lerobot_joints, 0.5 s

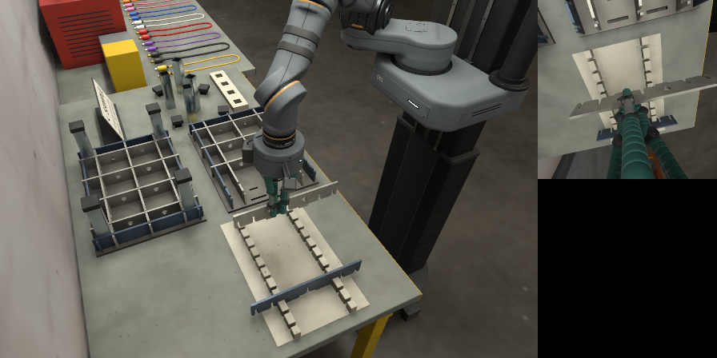R joints 41 -76 52 84 -13 51 82, 538 150 113, 1 0 -100, -87 -50 -1, 11. Torso joints 877. Base. Camera 806 684 783, -30 -65 -70, -91 42 0
{"j1.pos": 40.8, "j2.pos": -76.1, "j3.pos": 52.5, "j4.pos": 83.6, "j5.pos": -13.5, "j6.pos": 50.5, "j7.pos": 82.3, "grip.pos": 9, "t1.pos": 877.3, "forward.pos": 0.0, "left.pos": 0.0, "turn_left.pos": 0.0}

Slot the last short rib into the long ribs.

{"j1.pos": 55.1, "j2.pos": -78.8, "j3.pos": 47.1, "j4.pos": 96.5, "j5.pos": -10.8, "j6.pos": 42.2, "j7.pos": 72.9, "grip.pos": 0, "t1.pos": 878.0, "forward.pos": 0.0, "left.pos": 0.0, "turn_left.pos": 0.0}
